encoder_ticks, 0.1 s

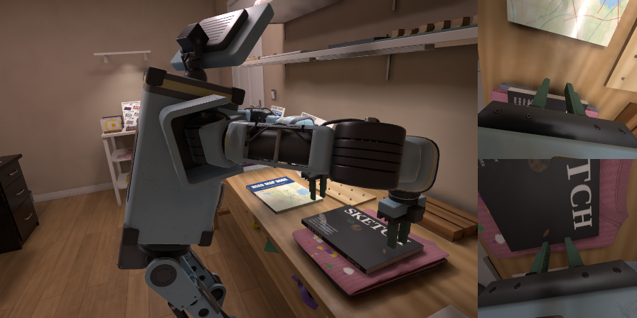R joints 116 65 -117 99 91 -70 -61, 465 -408 88, 0 0 -100, 100 7 0, 30. L joints 97 -4 -92 76 79 -85 -7, 444 -98 89, 1 -1 -100, 100 4 0, 30. Torso joints 471. Base. Camera -95 -845 535, 30 90 -31, 94 -34 -7
3368,2784,718,3170,3079,1252,1354,30,3148,2008,997,2917,2950,1079,1968,30,471,0,0,2048

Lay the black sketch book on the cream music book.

3368,2781,718,3171,3079,1250,1357,30,3148,2011,998,2919,2950,1080,1967,30,471,-1,-14,2040
